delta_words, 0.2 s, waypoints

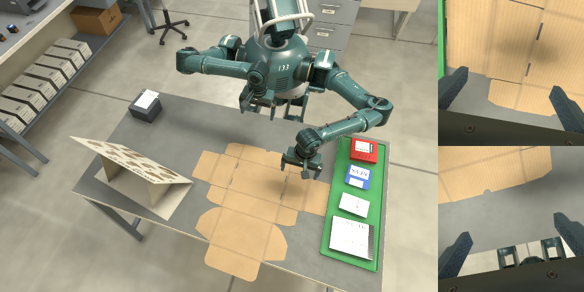R 72 850 718, 0 100 0, -93 0 37, 110. L 214 942 499, 1 100 0, -93 1 36, 110. Base. Camera 1059, -8 83 56, 100 9 0

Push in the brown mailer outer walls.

R left 16 down 10 near 12 close 40 L right 0 tipaway 0 close 40 B500500500
